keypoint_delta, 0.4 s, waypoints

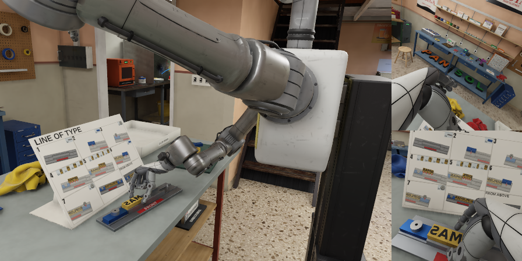R -179 498 877, -26 89 -36, -81 0 59, 24, tips 14 23 134, 17 78 135, 7 47 72, -11 45 65. L -270 -46 823, -18 57 80, 95 -11 29, 104, tips 9 10 133, 25 -112 135, 6 -113 135, -11 -113 131. Base. Camera 542, 1 27 96, 100 -4 0

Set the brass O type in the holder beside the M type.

R500498501504500497497500502t500499500i499501500m500500507r500499506 L500500500 B500500500
